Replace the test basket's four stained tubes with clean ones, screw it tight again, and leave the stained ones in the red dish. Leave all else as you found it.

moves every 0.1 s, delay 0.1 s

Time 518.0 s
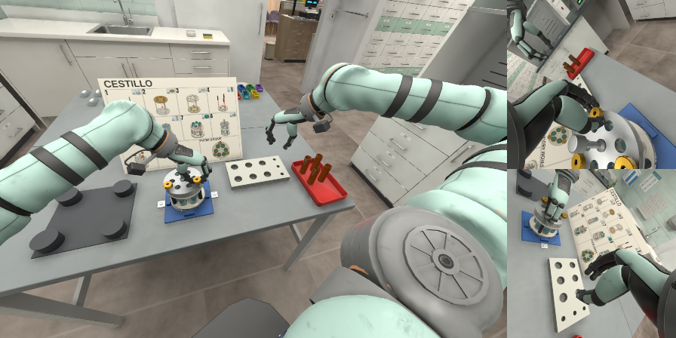C545 R523575349500600500417500555028t513519604i520560605m505559605e606528299 L468596331501600500403501474016t514474604i520447605m506446605e413559262

L500498499500499501500t499496499i500502500m500502500
L500498499500495501500t500499500i500499500m500501500
L500498499500477500500t500501500m500499500
L500499499500459500500t500501500i500498500m500498500
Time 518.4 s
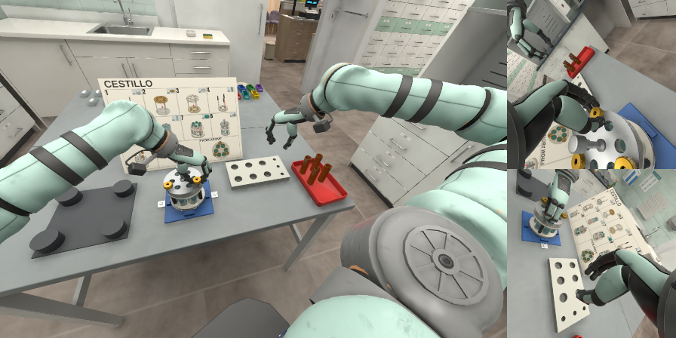C545 R523575349500600500417500555028t513519604i520560605m505559605e606528299 L468596331500600500404500471017t514475604i520446605m506446605e413559261

L500499498500451500500m500498500
L501498497500450500500m500499500
L501498497501450499500
L501498498501449499500
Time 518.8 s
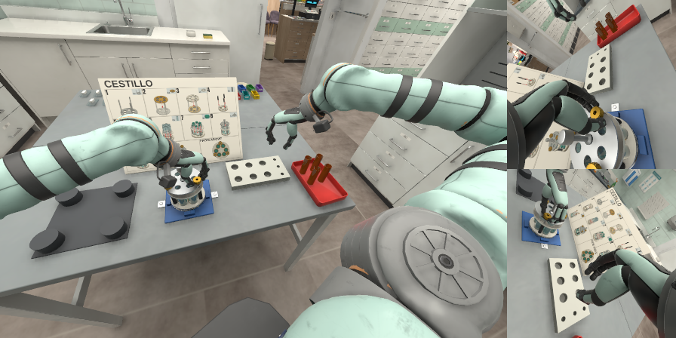C545 R523574349500600500417500555028t513519604i520560605m505559605e606528299 L468596331499600499445499417020t514477604i520444605m506444605e406550258

L501498499500449500500
L500498499500449500500
L500498499500449500500
L500498499500453501500
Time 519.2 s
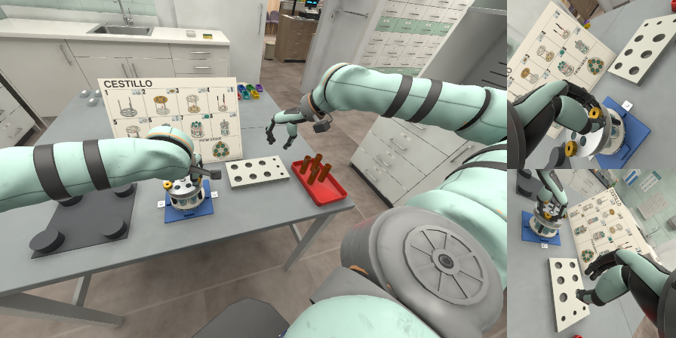C545 R523575349500600500417500555028t513519604i520560605m505559605e606528299 L468596331501600499518499402020t514476604i520444605m506444605e413538262

L500497499500470502500
hold
hold
L499499498500500500500
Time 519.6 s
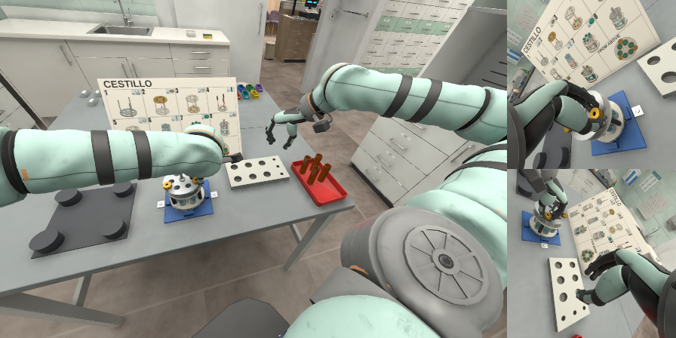C545 R523575349500600500417500555028t513519604i520560605m505559605e605528299 L468596331500600500560500420020t514477604i520444605m506444605e425533266

hold
Lt498500500i500503500m500502500
Li500505500m500504500
Lt499499500i500501500m499500500
